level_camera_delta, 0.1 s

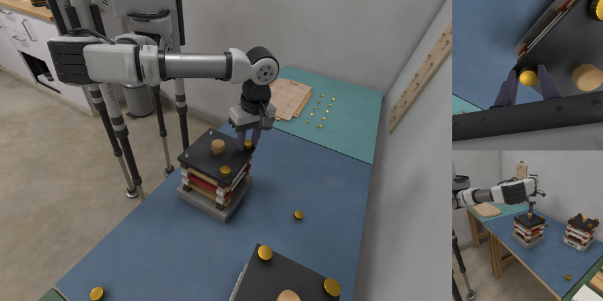R 85 417 471, 0 100 0, -90 0 -43, 34. Base. Camera 613, 4 69 73, 100 -6 0

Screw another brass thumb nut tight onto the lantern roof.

R500500500500441500500 B500500500
